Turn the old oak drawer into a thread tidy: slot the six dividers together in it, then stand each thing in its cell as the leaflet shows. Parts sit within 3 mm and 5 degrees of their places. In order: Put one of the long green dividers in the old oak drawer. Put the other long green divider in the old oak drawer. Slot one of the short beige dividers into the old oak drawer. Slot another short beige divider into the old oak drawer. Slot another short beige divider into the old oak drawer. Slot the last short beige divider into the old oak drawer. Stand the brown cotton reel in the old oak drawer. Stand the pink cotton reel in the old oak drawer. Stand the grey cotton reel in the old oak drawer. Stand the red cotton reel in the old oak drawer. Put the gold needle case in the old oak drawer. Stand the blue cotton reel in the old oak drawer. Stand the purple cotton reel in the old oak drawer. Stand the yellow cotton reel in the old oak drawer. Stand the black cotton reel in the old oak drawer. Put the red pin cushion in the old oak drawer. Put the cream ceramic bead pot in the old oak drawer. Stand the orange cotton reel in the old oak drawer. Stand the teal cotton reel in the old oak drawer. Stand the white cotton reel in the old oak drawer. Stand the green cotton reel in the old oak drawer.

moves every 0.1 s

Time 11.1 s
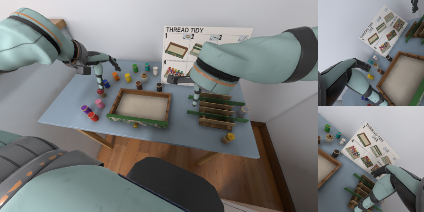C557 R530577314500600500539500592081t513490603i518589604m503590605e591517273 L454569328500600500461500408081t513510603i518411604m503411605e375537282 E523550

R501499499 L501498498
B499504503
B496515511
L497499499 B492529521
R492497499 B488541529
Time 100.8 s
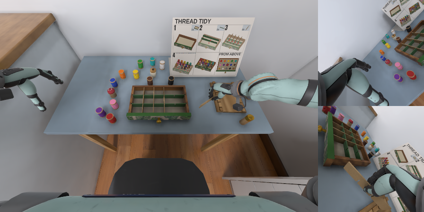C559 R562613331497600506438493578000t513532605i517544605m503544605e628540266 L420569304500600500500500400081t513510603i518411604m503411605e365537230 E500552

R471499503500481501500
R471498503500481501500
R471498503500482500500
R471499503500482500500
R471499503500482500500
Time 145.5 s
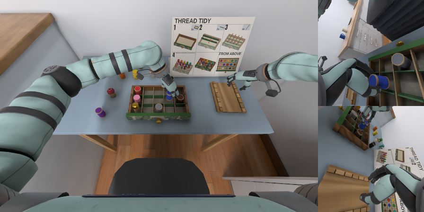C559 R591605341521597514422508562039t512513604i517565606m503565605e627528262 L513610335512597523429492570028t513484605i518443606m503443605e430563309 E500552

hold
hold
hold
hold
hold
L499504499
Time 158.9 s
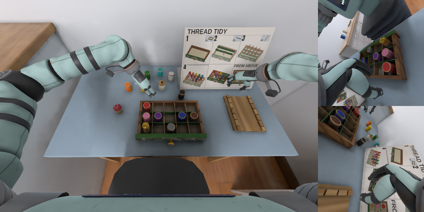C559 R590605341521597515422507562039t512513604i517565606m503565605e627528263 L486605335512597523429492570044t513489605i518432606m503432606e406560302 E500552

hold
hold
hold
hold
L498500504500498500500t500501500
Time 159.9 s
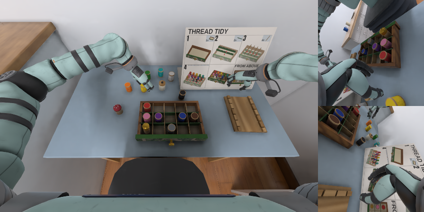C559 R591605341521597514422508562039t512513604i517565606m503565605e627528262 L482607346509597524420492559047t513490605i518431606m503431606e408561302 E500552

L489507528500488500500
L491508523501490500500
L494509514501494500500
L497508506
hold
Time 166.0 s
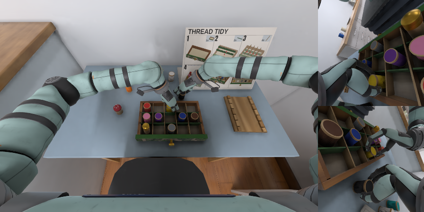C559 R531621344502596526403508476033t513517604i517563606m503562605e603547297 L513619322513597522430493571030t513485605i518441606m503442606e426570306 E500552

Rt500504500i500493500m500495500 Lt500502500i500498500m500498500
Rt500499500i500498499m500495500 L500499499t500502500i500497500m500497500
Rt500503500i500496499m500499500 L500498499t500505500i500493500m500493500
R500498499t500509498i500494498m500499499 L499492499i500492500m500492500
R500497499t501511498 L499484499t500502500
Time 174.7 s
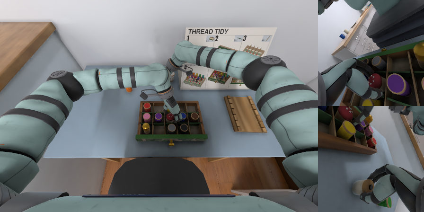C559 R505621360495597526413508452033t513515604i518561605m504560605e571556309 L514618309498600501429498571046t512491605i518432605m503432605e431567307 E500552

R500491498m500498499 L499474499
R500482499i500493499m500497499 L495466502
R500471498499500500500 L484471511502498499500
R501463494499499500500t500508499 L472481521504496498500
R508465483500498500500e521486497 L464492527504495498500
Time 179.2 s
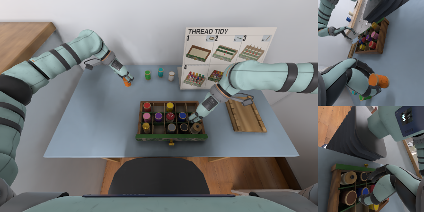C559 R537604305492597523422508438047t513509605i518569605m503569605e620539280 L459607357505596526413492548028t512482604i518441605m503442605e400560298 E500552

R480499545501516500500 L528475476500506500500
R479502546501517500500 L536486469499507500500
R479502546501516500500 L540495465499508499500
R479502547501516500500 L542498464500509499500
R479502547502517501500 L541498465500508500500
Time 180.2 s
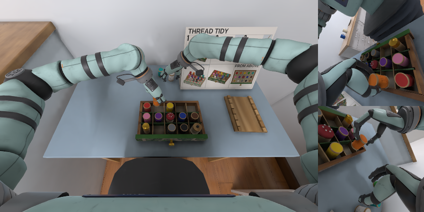C559 R514607358507597523401508494047t512509605i518569605m503569605e590544304 L499606323512597523429492570028t512482604i518441605m503442605e411561303 E500552

R479502547502517500500 L507512493e506506501
R478502547502517500500 L501507498e503506500
R479503546502516500500 L499502499
R482503540502515500500
R486505531503513500500
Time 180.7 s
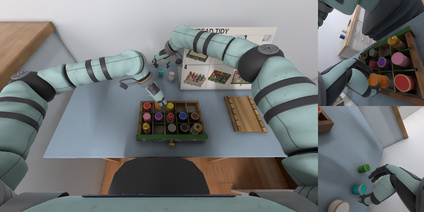C559 R504609382513597521403508523047t512509605i518569605m503569605e565550311 L500609322512596523429492570028t512482604i518441605m503442605e413563303 E500552

R491508519503508500500
R496510509
R499507503
hold
hold
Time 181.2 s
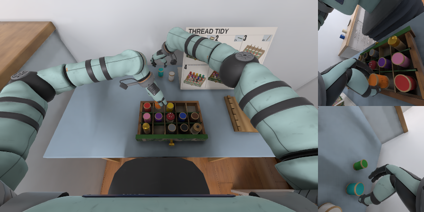C559 R502613387514597522404508527047t512509605i518569605m503569605e554554310 L500609322512596523429492570028t512482604i518441605m503442605e413563303 E500552

hold
hold
hold
R501498497
R502497496
hold
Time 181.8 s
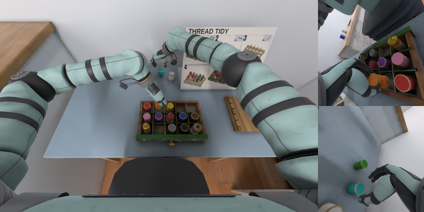C559 R502612386514596522404508527047t512509605i518569605m503569605e555554310 L500609322512596523429492570028t512482604i518441605m503442605e413563303 E500552

R501498497
hold
hold
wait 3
R502503498 L501505498499500501500
R503508498499500500500 L501511498498500501500
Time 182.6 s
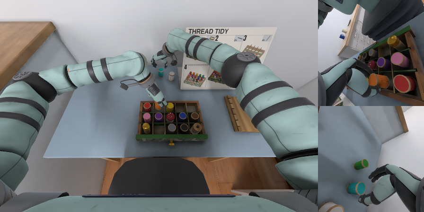C559 R503614386514597522404508527047t512509605i518569605m503569605e555554310 L500611322512597522429493570028t512482604i518441605m503442605e413564303 E500552

R503512498 L501515499
R502514498t500502500i500497501m500497500 L500516499499500500500
R501512498t500504500i500495500m500495500 L500512498
R501509498t500505500i500495500m500495500 L500508498t501493499i500505499m500502500
Rt500504500i500495500m500495500 L501505499500500501500t500498500i500502500m500501500
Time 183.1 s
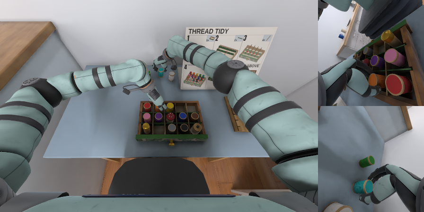C559 R503621387514597521404508527039t513513605i518564605m503564605e551559309 L500618322511597520429494570028t512483604i518441605m503442605e414568302 E500552

R501499497t500504500i500495500m500495500 L501502499t500501500i500499500m500499500
R501498497t500504500i500495500m500495500 L500499499500500500500t500501500i500499500
Rt500505500i500495500m500495500 Lt500501500i500498500m500498500
Rt500505500i500495500m500495500 Lt500502500i500497500m500497500
Rt500501500i500499500m500499500 L501498499t500506500i500494500m500493500
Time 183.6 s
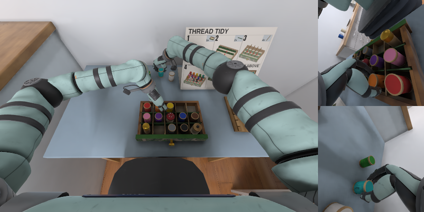C559 R503621387514597521404508527030t513516605i518559606m503558606e551560309 L500619322511597520429493570034t512485604i518438606m503439605e414569302 E500552

Rt500505499i500497499m500499499 L501491499t501506500i500494500m500493500
R501497497t501510498i500495499m500498499 L500483499t501503500
R501490497 L495476500500498500500m500497500
R501482497t501510498i499493499m500496499 L491473502500496500500
R501471496e509481504 L486477503500490500500
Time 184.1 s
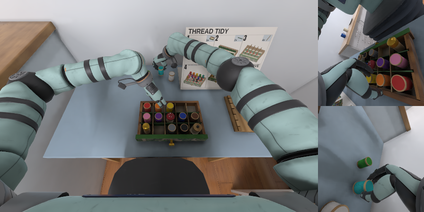C559 R503616386514597521404508527029t513518605i518559606m503558605e553557310 L497608323510597521426493566044t513490604i518433606m503432605e412563303 E500552

R502462494 L482483504500485500500
R509463483500503500500 L479487505500483500500
R518471470500507500500 L477490506500482501500
R524484460500509500500 L477490506500483501500
R527494455499509500500 L477489506500483500500
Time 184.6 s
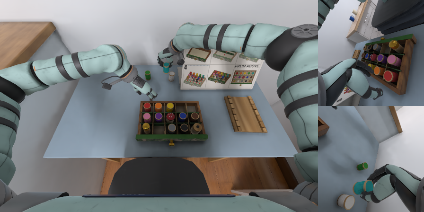C559 R511603373517596521408508537028t513517605i517559606m503558605e574538309 L484603327502597523408493539044t513489604i518433606m503432605e399557297 E500552

R527498454499510500500e535468486 L477490506501482500500
R526499453499510500500e529468484 L476490507501482501500
R526499453498510500500 L476490507500483501500
R527500454498510500500 L476490506500483500500
R527500454499510500500 L476489507500482500500
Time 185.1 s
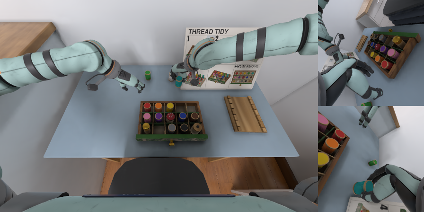C559 R526603348520596517416508554028t513517605i517559606m503558605e593523300 L471598331494597523400493505044t513489604i518433606m503432605e388551289 E500552

R527499454499510500500 L477489507501483501500
R527499455499511500500t499509498i500493498 L477490507501483501500
R526501456499510500500 L476490506500482500500
R522506462499509499500 L476489507500482500500
R517510470499507499500 L476489507501483501500
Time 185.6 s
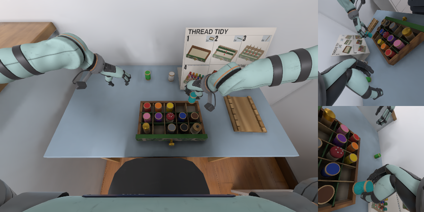C559 R539604326522597513428508569029t512517604i518558605m503558605e608524289 L457592336486597521404492471044t513489604i518433606m503432605e381544282 E500552

R510513482499504500500 L476490507501483501500
R504513493 L477490507500483501500
R501508497 L476490507500483500500
R501501499500500499500 L477491507501483500500
R500498499t502510499i500494499 L482492504501487501500
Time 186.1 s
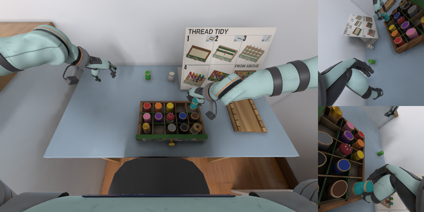C559 R541609323523597512429508570029t512517604i518558605m503558605e611528288 L444588340480597516418492443044t513489604i518433606m503432605e377539275 E500552

L488494502500491501500
L495496501
L499498500
hold
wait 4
R500499500
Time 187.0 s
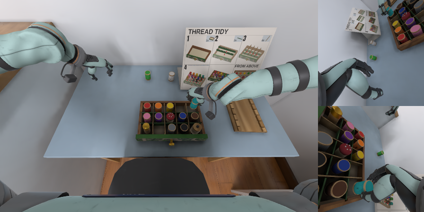C559 R541609323523597512429508570028t513517605i518558606m503558605e611528288 L441587341478597514422491438044t513489604i518433606m503432605e376538274 E500552

hold
hold
hold
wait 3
R500505499500500501500 L505501503500501500500t500501500i500498500m500498500
R500512499 L510504508500504500500
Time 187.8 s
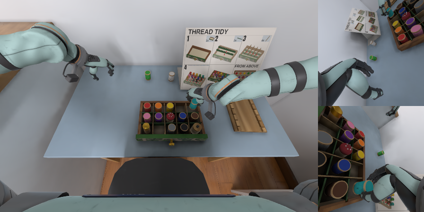C559 R541611323523597512429508570028t513517605i518558606m503558605e611529289 L443588342478597514421491440046t513490604i518432606m503431605e377538275 E500552

R500516500500500501500 L516507514500507500500
R499517500500500502500 L522510520500509500500
R499514499 L527513525501512500500
R500509499t500507499i499495499m500497499 L531515528501514500500
R500504498500500500500t500502500i500498500m500499500 L533516530501515500500
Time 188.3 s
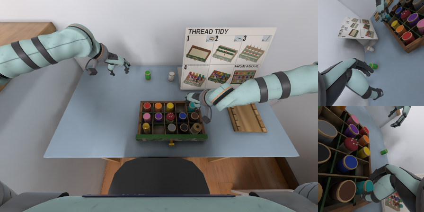C559 R540619323521597512429507570029t513517605i518559606m503558605e610535290 L457596355482597518410491458047t513490604i518431606m503431605e387547288 E500552

R500501498t500499500i500501500m500501500e498500502 L533516530501515500500
Rt500499500i500501500m500502500e497499502 L532516530501514500500
Rt500498500i500502500m500502500 L532516530501514499500
Rt500498500i500503500m500503500 L533516531501515499500
R500498499t500495500i500507500m500506500 L532516530502514500500
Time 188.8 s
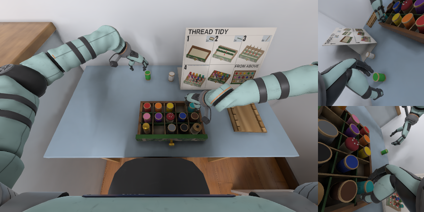C559 R540619323521597512429507570035t512514605i518562606m503561606e610535290 L475606373489597522401492485047t513490604i518431606m503431605e410557303 E500552

R500491499i500507500m500508500 L527514525502513500500
R499483499t500501500i500501500m500502500 L521513519501511500500
R495473502t500498500i500504500m500504500 L513512510501506500500
R487467506500499500500 L506510504
R473477514500497500500 L501505501
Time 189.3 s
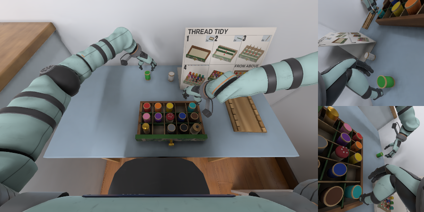C559 R536608326521597512428507569046t512510605i518569606m503568606e608528290 L483613381491597524400492498047t513490604i518431606m503431605e429562309 E500552

R460491523500496499500i500501499e462493528 L499501499
R455498527500495499500e456499530
R456500529501495500500e459503525
R461501533501495500500
R467501537501494500500
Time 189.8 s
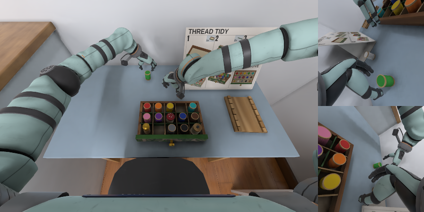C559 R514608342521597513422509562047t512510605i518569605m503569606e587526303 L483613381491597524400492498047t513490604i518431606m503431605e430562308 E500552

R480502543501494501500
R493502548501494501500
R506502550501494500500
R516502548502495500500
R519502543502496500500
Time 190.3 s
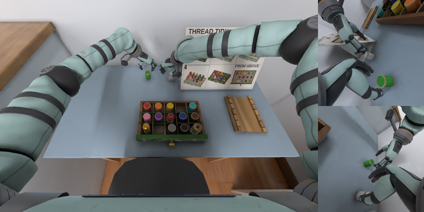C559 R514609369520597516416508554047t512510605i518569605m503569606e578533308 L484613381491597524400492498047t513490604i518431606m503431605e429562308 E500552

R518504536501496500500
R513507523
R507509512
R503505504
R501501500
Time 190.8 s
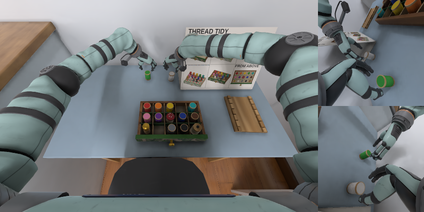C559 R518613378519597517414508551047t512510605i518569605m503569606e576542309 L483613380491597524400492498047t513490604i518431606m503431605e429562308 E500552

R501499498501500500500
hold
hold
R500499499
hold
hold
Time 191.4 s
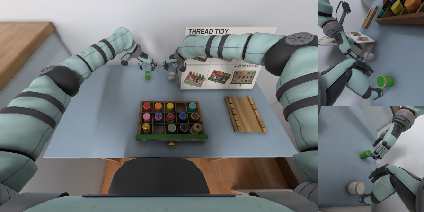C559 R518613378519597517414508551047t512510605i518569605m503569606e576542309 L483613381491597524400492498047t513490604i518431606m503431605e429562308 E500552

hold
hold
R500498498
L499497498
R500498498
L500498498
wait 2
R501503498
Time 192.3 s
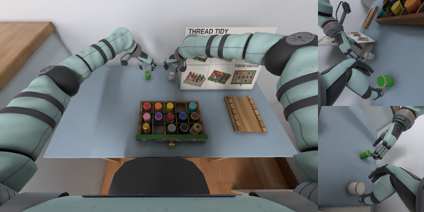C559 R518613378519597517414508551047t512510605i518569605m503569606e576542309 L483613380491597524400492498047t513490604i518431606m503431605e429562308 E500552

R501508499
R501512499
R500513499t500501499i500497500m501497499
R500512498t500504499i500495500m501494499
R500509498t500505500i500495501m500495500
